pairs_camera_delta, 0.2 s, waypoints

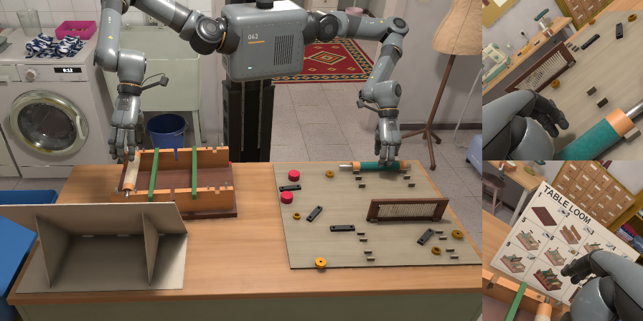R -298 -45 1088, -1 80 59, -14 59 -80, 96, tips 17 -13 122, 29 106 123, 6 107 125, -18 107 121. L 475 -11 1324, -1 80 60, -3 -60 80, 47, tips 16 -15 123, 26 -79 124, 6 -79 125, -13 -41 66. Base. Camera 839, 1 -80 -60

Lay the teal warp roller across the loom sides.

R: position x=+0 y=+0 z=+0 | L: position x=+0 y=+14 z=+10 rotation rx=+0.3 ry=-0.3 rz=-0.3 thumb thumb_x=+0 thumb_y=+0 thumb_z=+0 index index_x=+0 index_y=+0 index_z=+0 ring ring_x=+0 ring_y=+0 ring_z=-1 | base forward=+0 left=+0 turn_left=+0.0
